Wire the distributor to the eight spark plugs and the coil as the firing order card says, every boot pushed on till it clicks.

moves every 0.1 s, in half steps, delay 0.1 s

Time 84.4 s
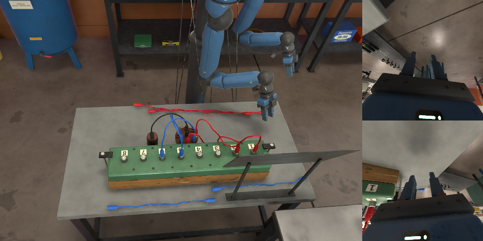C552 R630776470525592469580499560036e551757524 L683778560537590479549500587036e605754620

R524512455520546506500
R528518448524554505500
R529520444527556502500
R529520444525556500500
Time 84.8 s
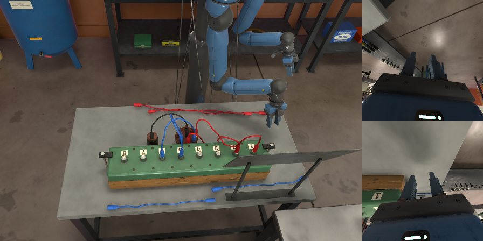C552 R635779460512597478596495528036e566756514 L683778560537590479549500587036e605754620

R531516445526556498500
R534514445526556495500
R535514444526556492500
R535512444523556489500
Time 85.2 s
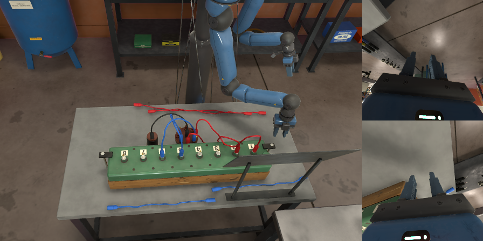C552 R643783446508600496597491478036e581749498 L683778560537590479549500587036e605754620

R535512444523556486500
R536512446522556485500
R536512446519558482500
R538512444517558478500
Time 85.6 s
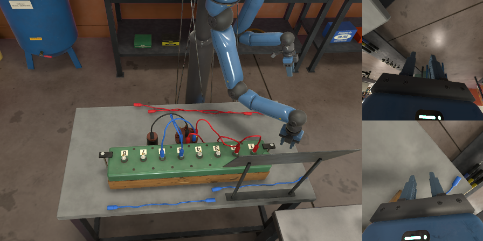C552 R650786435518598506581489442036e585745490 L683778560537590479549500587036e605754620

R539510443515556475500
R539508440512556475500
R539506434509556475500
R540504431508556473500
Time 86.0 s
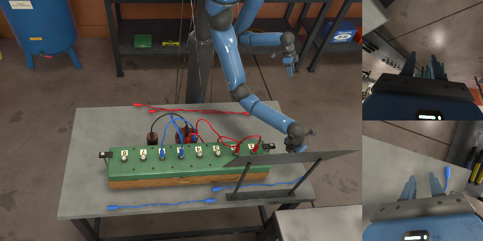C552 R660788420540592504541486410036e587740480 L683778560537590479549500587036e605754620

R538506430505554473500
R535510430503550475500
R527518441500540480500
R518524458497528486500
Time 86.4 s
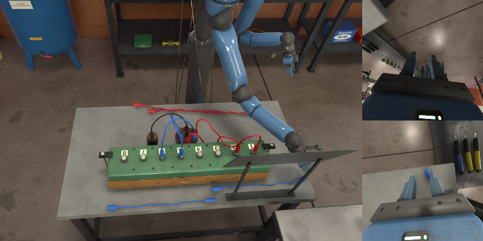C552 R666790407554584491506486401036e587737477 L683778560537590479549500587036e605754620

R510520476497514491500
R504512490
hold
hold
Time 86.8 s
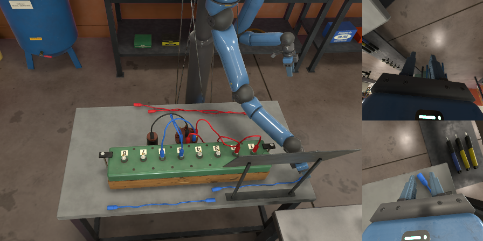C552 R668794402557581485496485401036e588735475 L683778560537590479549500587036e605754620

hold
hold
R500508500
R501516499
R501524496501500499500
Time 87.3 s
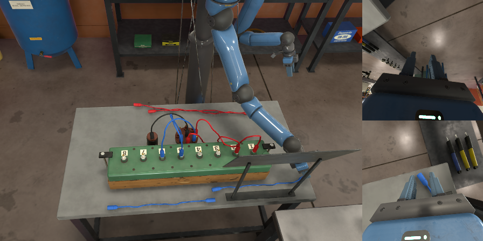C552 R668795402557581485496485401036e588735475 L683778560537590479549500587036e605754620

R501534496504500499500
R500536494504500499500
R499534496503500500464
R499524496501500499500
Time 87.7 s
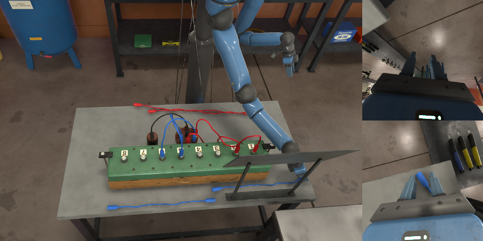C552 R669802401557581487496487401036e590732471 L683778560537590479549500587036e605754620

R499512499
hold
hold
R501500501
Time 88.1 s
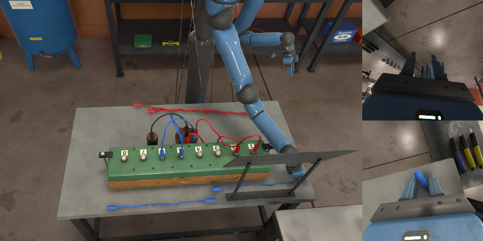C552 R668805401558581488496488401025e591730469 L683778560537590479549500587036e605754620

R501502501
R501498501
R501494501
R501484499
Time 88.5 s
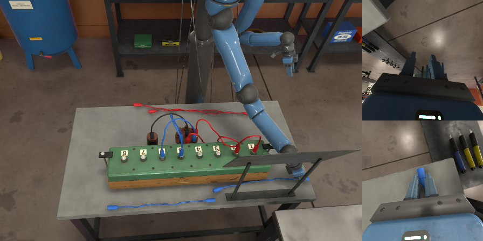C552 R668805401558581488496488401017e591730469 L683778560537590479549500587036e605754620

R500476500
R499476501
R499478501
hold
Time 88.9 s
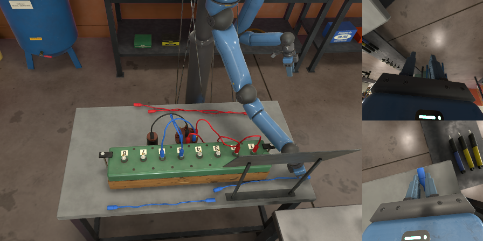C552 R668801401558581488496487401017e590732471 L683778560537590479549500587036e605754620

R500496500
hold
hold
R501494504499494501500 L500496500
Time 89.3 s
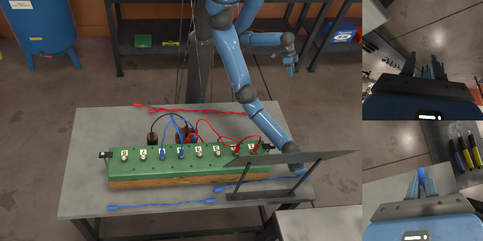C552 R668799401558581488496488401017e590732471 L683778560537590479549500587036e605754620

R501488513497484503500 L500494500
R502484526496472504500 L500492500
R502484540496460507500 L499490501
R502484554494448508500 L499498501
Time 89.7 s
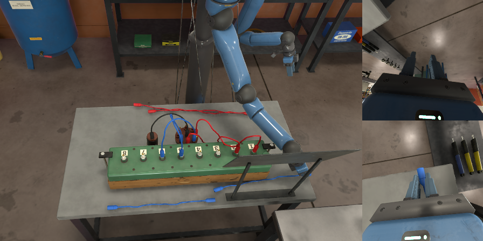C552 R669797405557582495512485402017e590733472 L683777560537590479549500587036e605754620

R496486565491438508500 L500508500
R489490572490434510500 L500510500
R484490576490434510500 L500506500
R477492580488434511500
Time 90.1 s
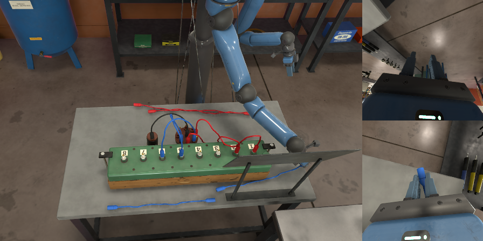C552 R668794419549586513556481419017e590735475 L683778560537590479549500587036e605754620

R469496583487434512500
R464498584486434511500
R463496586486434511500
R463496586484436510500
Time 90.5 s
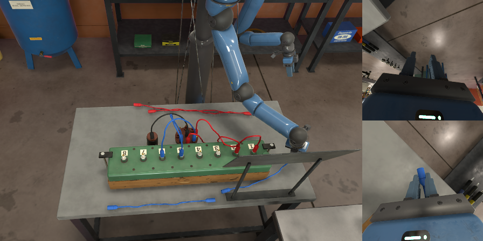C552 R662793435534591524586480453017e589739481 L683778560537591479549500587036e605754620

R464496587483436508500
R466496586481434507500
R470494584480434505500
R476492582480436502500
